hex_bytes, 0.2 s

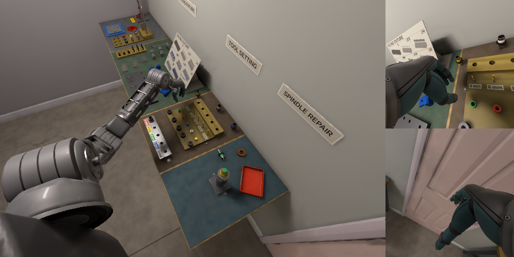R 345 300 -346, 0 100 0, 89 0 45, 96, tips 15 -12 123, 21 106 124, 4 106 125, -13 107 122. L -75 699 679, 3 100 -2, -50 0 -87, 30, tips 15 -24 125, 24 -69 126, 6 -69 125, -10 -41 66. Base. Head 63 56. Camera 784, 0 83 56, 100 0 0

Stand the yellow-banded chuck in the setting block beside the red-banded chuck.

8008008008008008000008008008008008008008008008008008008008F25DE8368057E86C0AF5800800800800800800800800800800800800800800800800800
